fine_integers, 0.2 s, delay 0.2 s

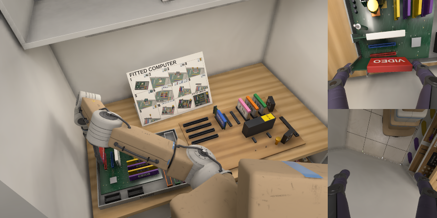R 403 -242 379, 0 0 -100, 0 100 0, 126, tips 0 -74 146, 0 74 147. L -185 705 117, 1 0 -100, -39 -92 0, 117, tips 0 67 146, 0 -66 147. Base. Camera -198 0 1006, 31 61 -73, 84 -53 -9
40326,-24234,37945,-6,-31389,6,12610,0,-7439,14612,0,7365,14673,-18477,70498,11741,-30793,6217,-138,11725,0,6742,14596,0,-6643,14747,0,0,0

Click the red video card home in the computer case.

40338,-24259,37960,-6,-31391,4,12610,0,-7439,14612,0,7365,14673,-19126,70711,9731,-30944,5163,14,10227,0,4781,14867,0,-3669,15107,0,2,-1
